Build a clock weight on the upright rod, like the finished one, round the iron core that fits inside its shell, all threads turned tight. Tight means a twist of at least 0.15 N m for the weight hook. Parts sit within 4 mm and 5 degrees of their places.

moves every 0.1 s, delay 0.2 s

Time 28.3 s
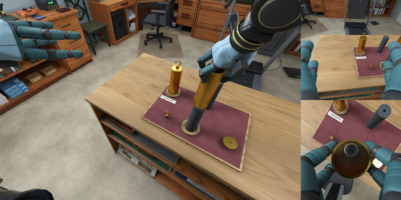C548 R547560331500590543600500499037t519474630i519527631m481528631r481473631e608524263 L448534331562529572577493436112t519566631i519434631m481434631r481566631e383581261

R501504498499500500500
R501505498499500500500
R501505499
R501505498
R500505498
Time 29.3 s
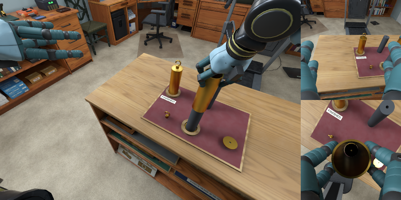C548 R547564331500591541600500499037t519474630i519527631m481528631r481473631e608525264 L448534331562529572577493436112t519566631i519434631m481434631r481566631e383581261

hold
hold
R500505498
R500513498
R500523498500500499500
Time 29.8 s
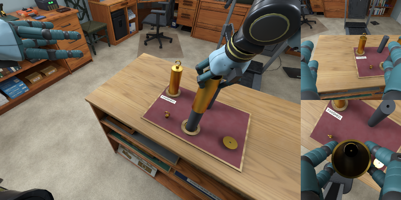C548 R547565331500591541600500499037t519474630i519527631m481528631r481473631e609526264 L448534331562529572577493436112t519566631i519434631m481434631r481566631e383581261

R501529498e502507502
R501534498
R500538498
R500541498
R500541498
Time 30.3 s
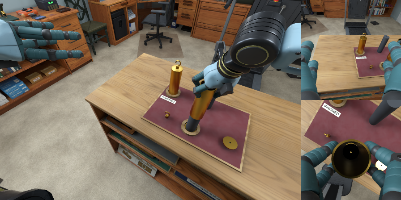C548 R547578331501591541600499499037t519474630i519527631m481528631r481473631e609529265 L448535331562529572577493436112t519566631i519434631m481434631r481566631e383581261

R501539498
R500534498e500510504
R501528498
R500522498
R500515498
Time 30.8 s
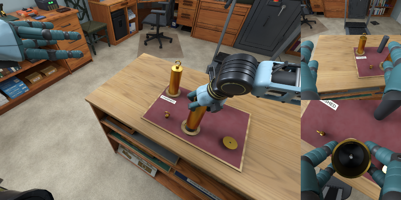C548 R547596331501591541600499499037t519474630i519527631m481528631r481473631e610536267 L448535331562529572577493436112t519566631i519434631m481434631r481566631e383581261

R500509498
hold
hold
R501500499
Rt499508499i501485496m501485497r501514497
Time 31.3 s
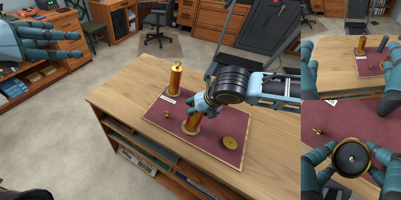C548 R547601331501591541600499499037t519474630i519527631m481528631r481473631e610538268 L448535331562529572577493436112t519566631i519434631m481434631r481566631e383581261

Ri501485496m501485497r501514497
Ri501485496m501485496r501514496
R501499499i501485496m501485496r501514496
R501498500i501485496m501485496r501514496
Ri501485496m501486496r501514496
Ri501485496m501486496r501514496
Ri501485496m501486496r501514496
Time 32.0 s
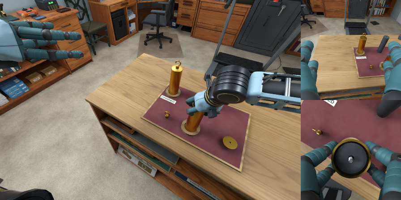C548 R547601331501591541600499499037t519474631i519527631m481528631r481473631e610538268 L448535331562529572577493436112t519566631i519434631m481434631r481566631e383581261

Ri501485496m501485496r501514496
Ri501485496m501486496r501514496
Ri501485496m501486496r501514496
Ri501485496m501486496r501514496
R499498498i501485496m501486496r501514496
Ri501485496m501486496r501514496
Ri501485496m501486497r501514497
Ri501485496m501486497r501514497
Ri501485496m501486497r501514497
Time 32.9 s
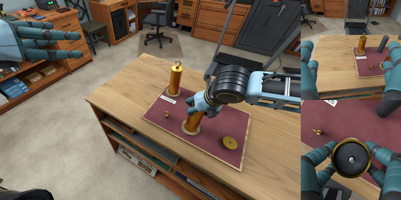C548 R547601331501591541600499499037t519474631i519527631m481528631r481473631e610538268 L448535331562529572577493436112t519566631i519434631m481434631r481566631e383581261

Ri501486496m501486496r501514496
R500499499t500507498i501489497m501489497r501511497
Rt500502499i500496499m500496499r500504499
Rt500499500i500501500m500501500r500499500
Rt500497500i500503500m500503500r500497500
Rt500495500i500505500m500505500r500495500
Rt500485500i500514500m500514500r500486500
Rt500488500i500515500r500488500
R501496499500498500500i500509500m500507500r500492500
R501490499500495500500i500502500m500501500
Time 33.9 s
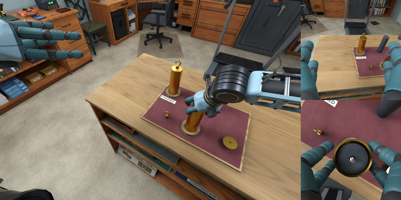C548 R547601331501591541600499499058t519463631i519537631m481538631r481464631e610538268 L448535331562529572577493436112t519566631i519434631m481434631r481566631e384581261

R501483499500491500500i500498500
R501477498501488501500
R502471498501485501500
R503467498501482501500
R507471496501480501500
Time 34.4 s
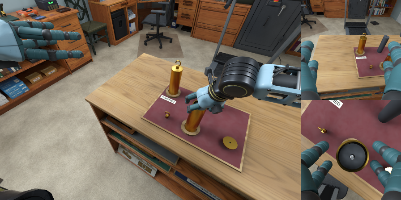C548 R547595331496591541599499511066t519459631i519541631m481541631r481459631e612537266 L448535331563529572577493436112t519566631i519434631m481434631r481566631e384581261

R513478494501478501500
R521491489501477501500e519506472
R530503485501477501500
R538517481501477501500
R543527478501477501500
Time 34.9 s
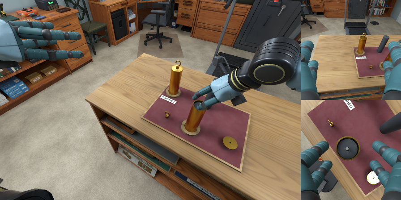C548 R552585329482590539591500542066t519459631i519541631m481541631r481459631e618537257 L448535331563529572577493436112t519566631i519434631m481434631r481566631e384581261

R546533476501477500500
R546536476501477500500
R545539476501478500500
R541542478501480501500
R530544484501485500500
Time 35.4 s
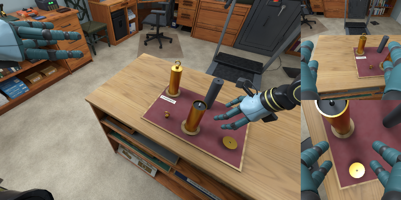C548 R570598319468589531571500571066t519459631i519541631m481541631r481459631e626547238 L448535331563529572577493436112t519566631i519434631m481434631r481566631e383581261

R516544491500491500500
R506539496
R501532498
R500519498
R500508499
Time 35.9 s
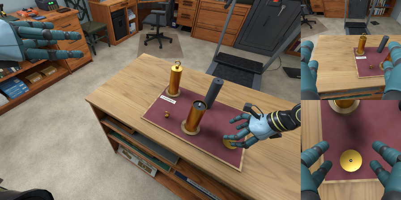C548 R580617314462589526558501582066t519459631i519541631m481541631r481459631e628553229 L448535331562529572577493436112t519566631i519434631m481434631r481566631e383581261

hold
hold
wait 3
R499499500
hold
hold
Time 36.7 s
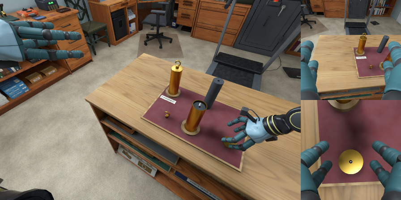C548 R580620314463589526558500582066t519459631i519541631m481541631r481459631e628554230 L448535331562529572577493436112t519566631i519434631m481434631r481566631e383581261

hold
R500507498
R501514498
R501519498501500499500e500501504
R501519499e499501506
R500515499
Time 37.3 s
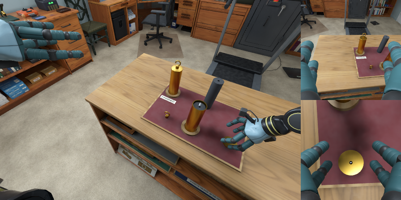C548 R580622314462589526558501582066t519459631i519541631m481541631r481459631e628554231 L448535331562529572577493436112t519566631i519434631m481434631r481566631e383581261

R500511499
R500506499
hold
hold
hold
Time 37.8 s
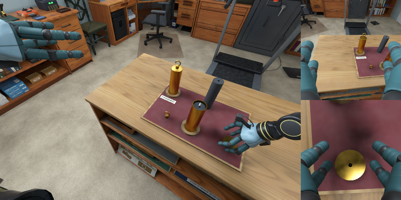C548 R580629314463589527558499582066t519459631i519541631m481541631r481459631e628554232 L448535331562529572577493436112t519566631i519434631m481434631r481566631e383581261

Rm500491500r500509500
Rm500488500r500513500
Rm500488500r500513500
Rm500489500r500512499
Rm500489500r500513499
Rr500514498
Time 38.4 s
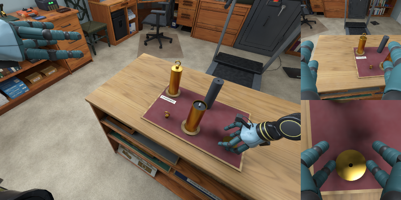C548 R580629314463589527558499582066t519459631i519541631m481534631r481466632e628555232 L448535331562529572577493436112t519566631i519434631m481434631r481566631e383581261

hold
Rm500489499r500513498
hold
hold
R500495499
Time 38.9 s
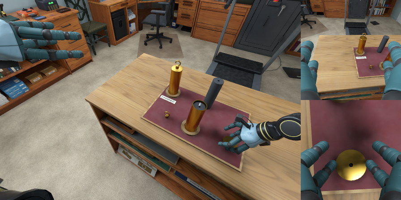C548 R580629314463589527558499582066t519459631i519541631m481534632r481467632e628555232 L448535331562529572577493436112t519566631i519434631m481434631r481566631e383581261

R500489499
R500480499
R499472500
R498464501
R496458502500501500500r500504499
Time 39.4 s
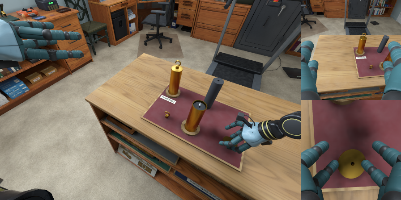C548 R580626314463589527558499582066t519459631i519541631m481525632r481473631e628554231 L448535331562529572577493436112t519566631i519434631m481434631r481566631e383581261

R496468501
hold
hold
R500499500
R500500499t500504500i500496500m500507500r500492501
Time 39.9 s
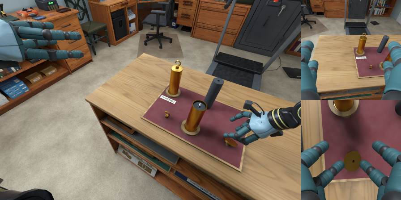C548 R579612315464589527559499581066t519459631i519541631m481523631r481481630e628552230 L448535331562529572577493436112t519566631i519434631m481434631r481566631e383581261

R500500499499504500500t499500500i500500501m500518500r500478501
R501501499497509500500i500501500
R502502500494515499500t500499500
R503504500492520499500r500494500
R504505500490525499500
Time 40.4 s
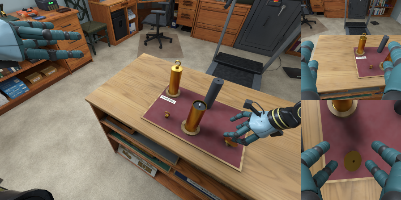C548 R579612315465590527562500578064t518459631i519540631m481536632r481465631e628552230 L448535331562529572577493436112t519566631i519434631m481434631r481566631e383581261

R504505500489528499500
R504505501488530498500
R504505501488531498500
R505506501488531498500
R505506501488531499500
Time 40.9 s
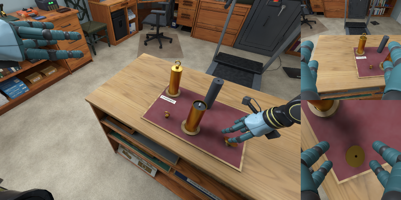C548 R581614315476594524586509549066t519459631i519541631m481541631r481459631e627551234 L448535331562529572577493436112t519566631i519434631m481434631r481566631e383581261

R505505501488531499500e495496518
R505505501488531499500e495495519
R505505501488531498500
R505506501487531498500
R505506501488531498500
